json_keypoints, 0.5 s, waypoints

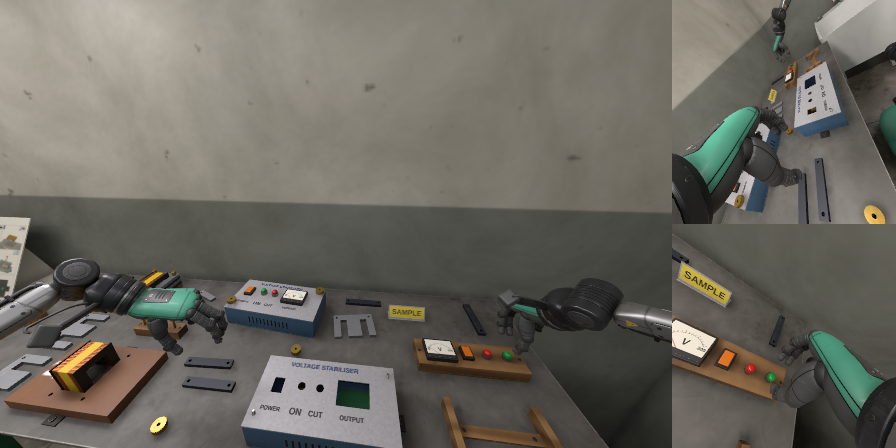R 552 -346 98, -1 2 -100, 99 -11 -1, 38, tips 15 20 124, 24 73 125, 6 73 125, -10 41 66, -21 39 60. L 417 327 160, 9 -22 -97, -32 92 -24, 66, tips 15 -6 125, 24 -87 125, 6 -87 125, -10 -40 66, -21 -39 59. Base. Camera 125 11 544, 92 11 -38, 12 -99 -1
{"right": {"points": [553.5, -347.7, 217.7, 523.3, -342.2, 98.1, 581.3, -348.9, 97.4], "thumb": [14.8, 19.8, 124.0], "index": [23.6, 73.3, 125.3], "middle": [6.1, 73.0, 124.9], "ring": [-9.7, 40.5, 66.1], "little": [-21.3, 39.4, 59.8]}, "left": {"points": [406.3, 353.9, 276.6, 403.5, 366.4, 149.8, 431.2, 287.5, 170.7], "thumb": [15.2, -6.0, 124.6], "index": [23.7, -87.1, 125.3], "middle": [6.4, -87.4, 125.2], "ring": [-9.9, -40.3, 66.3], "little": [-21.1, -39.1, 59.4]}, "base": [0.0, 0.0, 0.000]}

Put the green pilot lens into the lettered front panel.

{"right": {"points": [557.6, -355.1, 203.2, 528.9, -355.4, 83.0, 587.4, -356.0, 83.3], "thumb": [14.7, 19.9, 124.0], "index": [23.8, 73.4, 124.8], "middle": [6.5, 73.4, 125.3], "ring": [-9.7, 40.8, 66.1], "little": [-20.9, 39.7, 59.1]}, "left": {"points": [406.2, 353.8, 276.6, 403.5, 366.6, 149.7, 431.2, 287.4, 170.6], "thumb": [15.3, -6.0, 124.6], "index": [23.6, -87.3, 125.3], "middle": [6.4, -87.5, 125.2], "ring": [-10.0, -40.4, 66.0], "little": [-20.8, -39.0, 59.4]}, "base": [0.2, 0.0, 0.000]}
